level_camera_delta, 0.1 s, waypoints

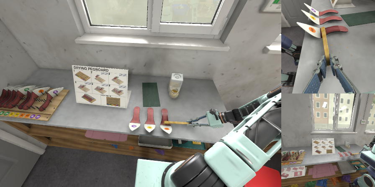R 341 732 367, -74 66 15, 4 -18 98, 13. Base. Head 6 49. Camera 762, 0 75 66, 100 0 0

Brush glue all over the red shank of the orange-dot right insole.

R529500497500500499497 B500499500 E499500
